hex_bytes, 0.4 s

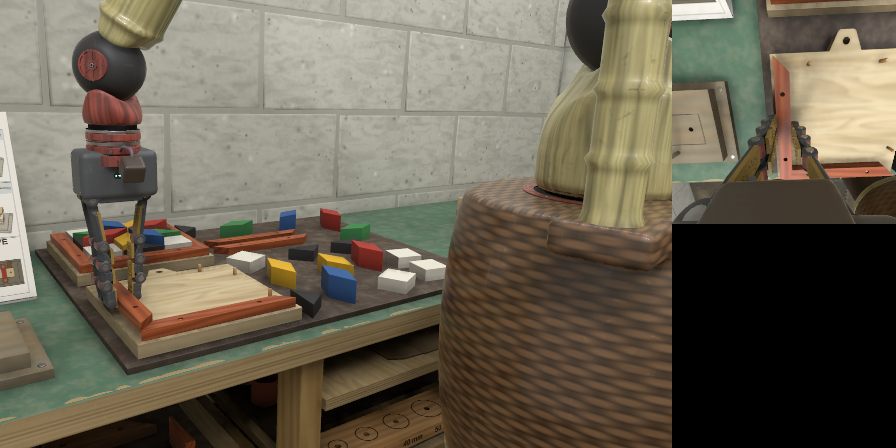R -269 265 701, 0 100 0, 80 0 60, 21. Base. Camera 1186, 1 23 97, 100 -5 0

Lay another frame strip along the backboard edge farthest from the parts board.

80380485D800800800E84800800800
